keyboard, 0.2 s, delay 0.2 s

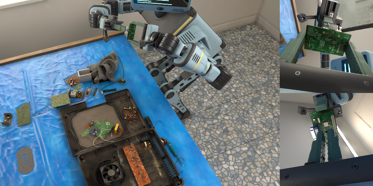R -58 830 1123, 73 -20 -65, 65 47 59, 7. L -23 822 1093, -73 20 65, 19 -85 48, 72. Camera 1188, 1 75 66, 100 -1 0

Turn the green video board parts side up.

R> a12 f14 s2 i3 e3 j1 z48 L> a10 f14 s4 k3 l3 x10
